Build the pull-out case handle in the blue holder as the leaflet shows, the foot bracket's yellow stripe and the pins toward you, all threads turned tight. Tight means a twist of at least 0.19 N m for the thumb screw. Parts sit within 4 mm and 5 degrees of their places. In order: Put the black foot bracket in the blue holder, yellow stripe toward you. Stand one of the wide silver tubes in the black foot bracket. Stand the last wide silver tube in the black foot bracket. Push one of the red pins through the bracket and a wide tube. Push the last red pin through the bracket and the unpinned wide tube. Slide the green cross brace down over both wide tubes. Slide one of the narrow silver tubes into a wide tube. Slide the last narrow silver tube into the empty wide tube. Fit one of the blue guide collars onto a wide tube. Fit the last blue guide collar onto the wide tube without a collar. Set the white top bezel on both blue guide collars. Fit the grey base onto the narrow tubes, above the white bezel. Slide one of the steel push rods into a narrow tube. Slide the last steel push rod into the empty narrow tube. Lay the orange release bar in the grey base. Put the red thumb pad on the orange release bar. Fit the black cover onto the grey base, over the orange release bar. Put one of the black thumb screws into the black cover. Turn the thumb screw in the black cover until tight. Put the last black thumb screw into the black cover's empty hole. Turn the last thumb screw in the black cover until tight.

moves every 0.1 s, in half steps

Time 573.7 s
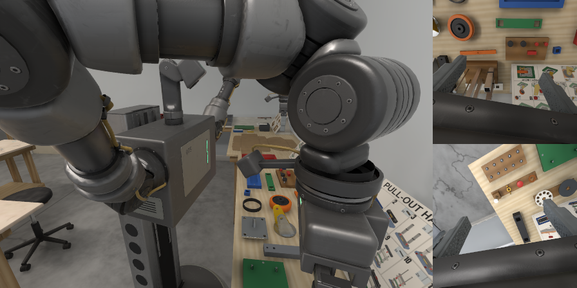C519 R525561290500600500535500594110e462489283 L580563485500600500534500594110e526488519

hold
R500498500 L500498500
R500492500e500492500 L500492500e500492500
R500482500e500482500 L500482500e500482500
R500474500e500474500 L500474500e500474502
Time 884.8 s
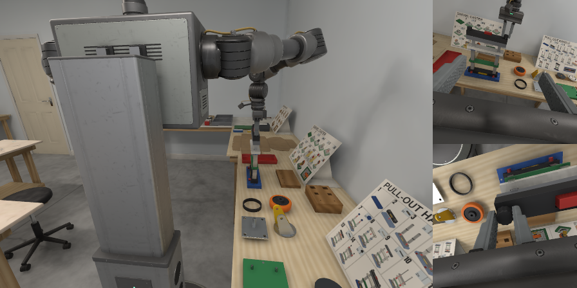C519 R548572489500600500514500599023e587475451 L441544505598515489489500401110e323499486

R500500498500566500500
R500502498500598500500
R498502500500608500500
R498502500500608500500e504504498
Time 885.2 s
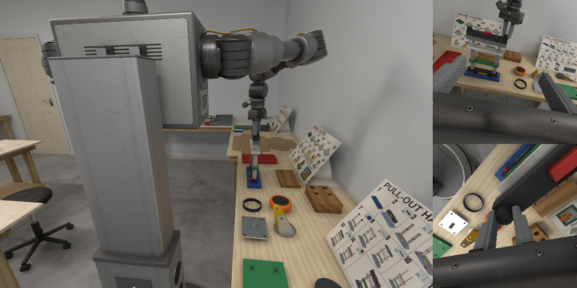C519 R548572489500600500568500573023e587477451 L441544505598515489489500401110e323499486

R498502500500610500500
R500502500500610500500
R500502500500610500500e504506498
R500502502500608500500
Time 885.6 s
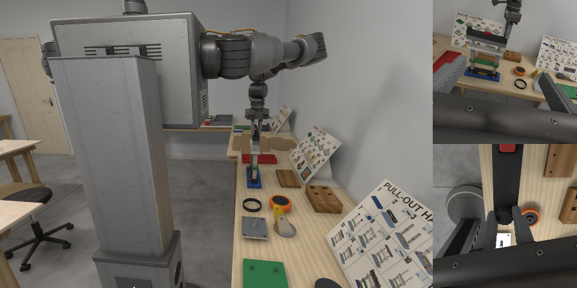C519 R548572489500600500600500501023e587478450 L441544505598515489489500401110e323499486

R498502502500608500500
R498502502500610500500e498506502
R500502502502610500500
R500502502502608500500
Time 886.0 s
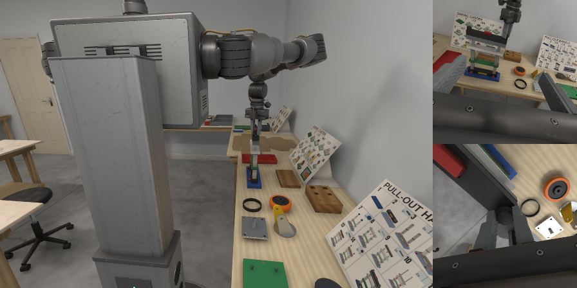C519 R547572489500600500571500430023e588479450 L441544505598515489489500401110e323500486

R500502502500610500500
R502502502500610500500e502504500
R500502502500610500500e496488504
R500502502500608500500e496486504
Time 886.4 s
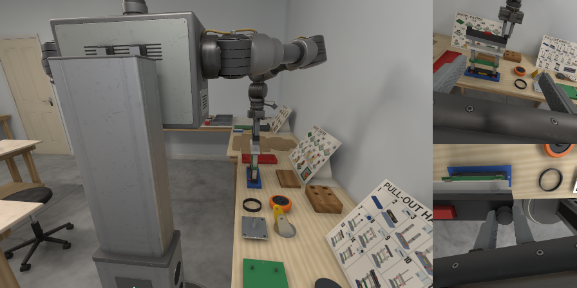C519 R548572490500600500498500400023e587480451 L441544505598516489489500401110e323499486

R500502502500608500500
R502502502500610502500
R502502500500608502500e504504496
R504502500500610500500
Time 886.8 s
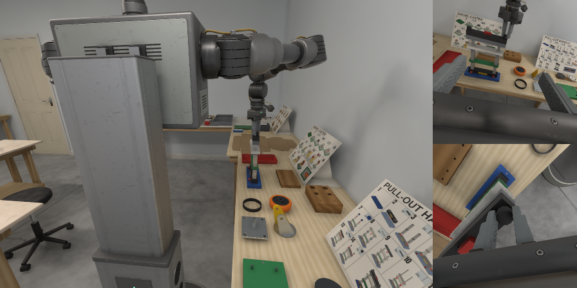C519 R548572490500600500427500431023e588480450 L441544505598515489489500401110e323499486

R502502500500610500500
R502502500500608500500e502500498
R502502500500608500500e496488502
R500502500500586500510
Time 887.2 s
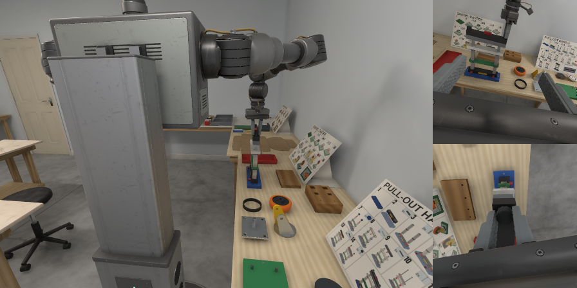C519 R548572490500600500400500504023e588479450 L441544505598515489489500401110e323499486

R500502500500544500508
hold
hold
R500500500502476500500
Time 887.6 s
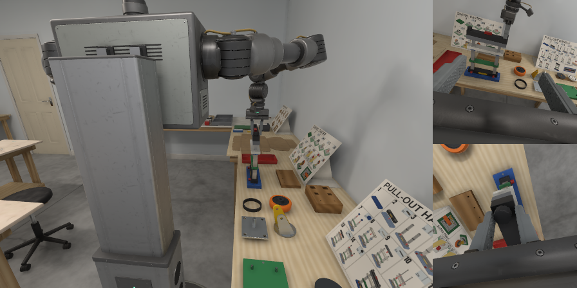C519 R548572490500600500403500523031e588480451 L441544505598516489489500401110e323499486

R498500500500436500500e498492502
R498498500500406500500
R498498500500396500500
R500500500500394500500e500492500
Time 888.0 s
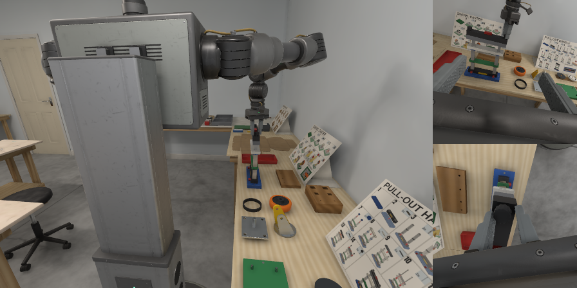C519 R548572490500600500406500465031e587479451 L441544505598515489489500401110e323499486

R500500500500396500500
R498500500500394500500
R498500498500396500500e498490502
R498500498500394500500
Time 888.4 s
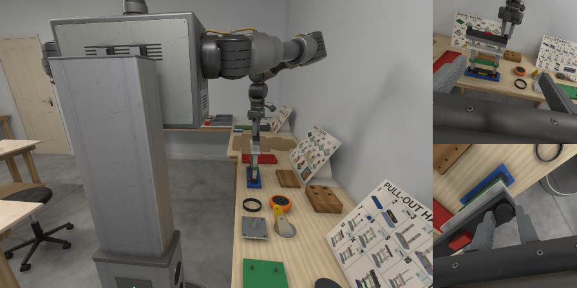C519 R548572490500600500456500410031e587477451 L441544505598516489489500401110e323499486

R498500498500394498500
R498500498500394500500
R500498500500396500500e498488500
R502500500500394500500
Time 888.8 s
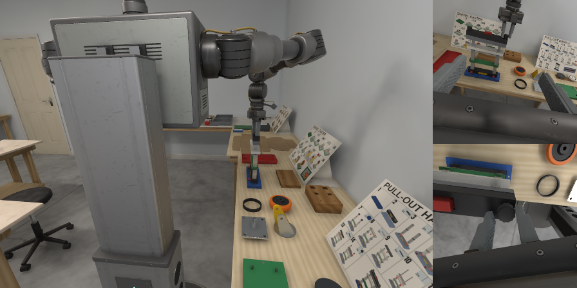C519 R547572490500600500531500405032e586475452 L441544505598515489489500401110e323499486

R500500498502394500500
R500500498500396500500e502490498
R500500498500394500500
R500498500500396500500
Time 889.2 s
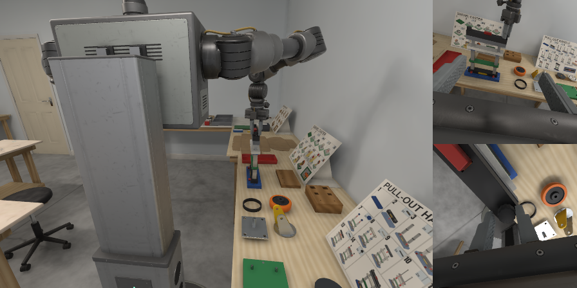C519 R547572489500600500589500454032e586474452 L441544505598515489489500401110e323499486

R502500498500394500500e502508498
R502500500500394500500
R502500498500394500500
R500500500502396500500
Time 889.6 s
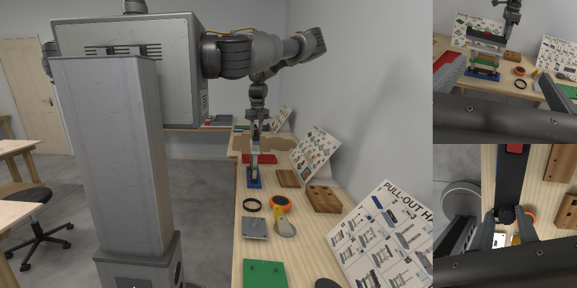C519 R548572489500600500596500529032e586474451 L441544505598516489489500401110e323499486

R500500500500394500500
R502500500500394500500e496492502
R502500500500396500500e502502498
R502500500500394500500
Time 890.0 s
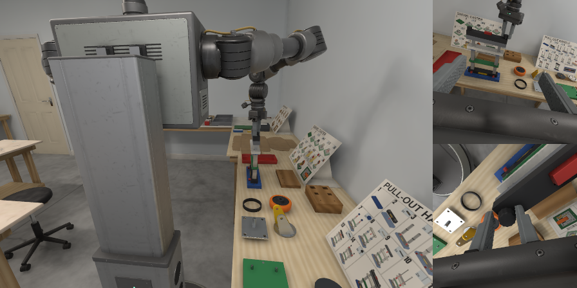C519 R548572489500600500548500588031e586474451 L441544505598515489489500401110e323499486

R502500500500396500500
R502498502500396500500
R500500500500396500500
R500500500500418500500
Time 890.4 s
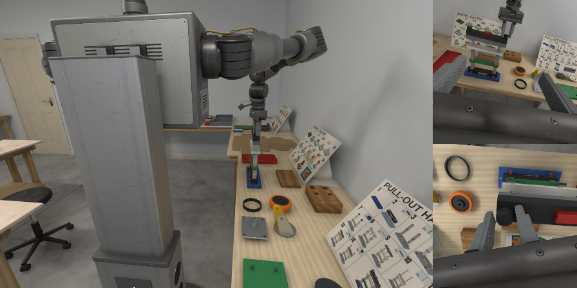C519 R548572489500600500473500596031e586474451 L441544505598516489489500401110e323499486

R500500500500458500500
hold
hold
R500500500500500500469
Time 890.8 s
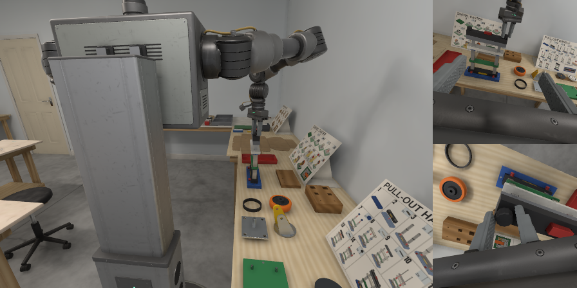C519 R548572489500600500456500590031e586474451 L441544505598516489489500401110e323499486

hold
hold
hold
hold
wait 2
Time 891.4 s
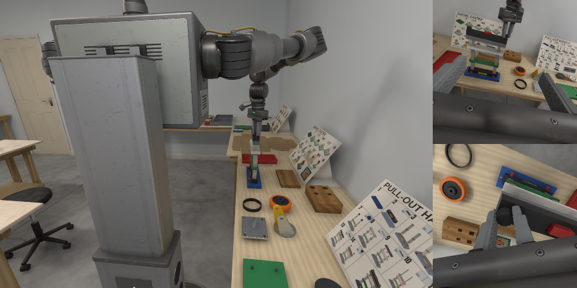C519 R548572489500600500456500590023e586474451 L441544505598516489489500401110e323499486

hold
R500500500500544500500
R498500498500586500500
R498500498500604500500e500502500
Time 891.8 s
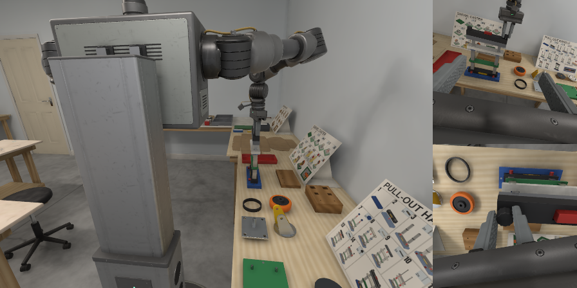C519 R548572489500600500494500600024e586475451 L441544505598516489489500401110e323499486

R498500498500604500500
R498500498500604500500
R498500500500604500500
R500500500502606500500
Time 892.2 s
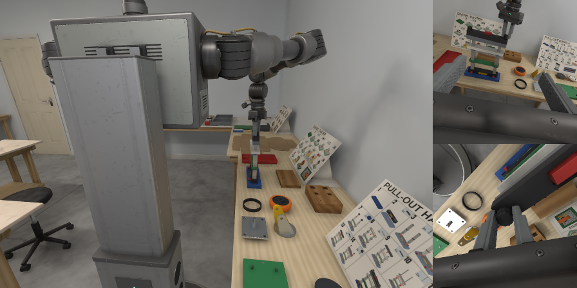C519 R548572489500600499565501576024e587476451 L441544505598515489489500401110e323499486

R500500500502606500500e502504498
R500500498502604500500
R498500500502606500500
R498500500500604500500
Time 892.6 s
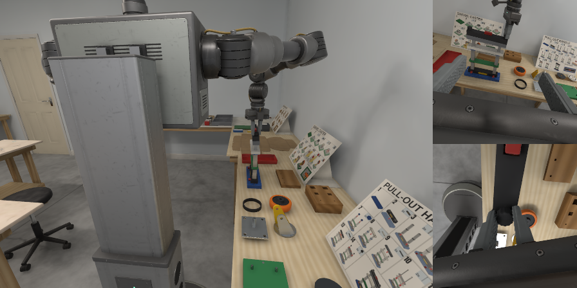C519 R548572489500600500600500509024e587477451 L441544505598516489489500401110e323499486

R500500500500606500500e500504500
R500500502500604500500
R498500502500604500500
R498500502500606498500
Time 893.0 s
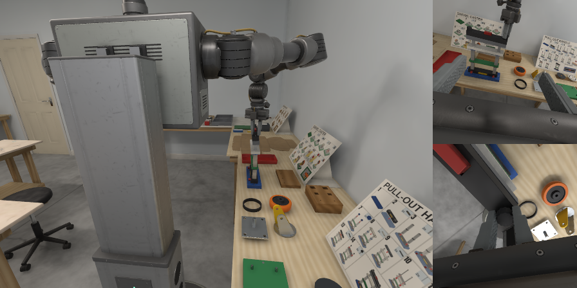C519 R547572489500600500577500436024e587479450 L441544505598516489489500401110e323499486

R500500500500606498500e502504500
R500500500500604500500
R500500502502606500500
R500500502500604500500e498504502
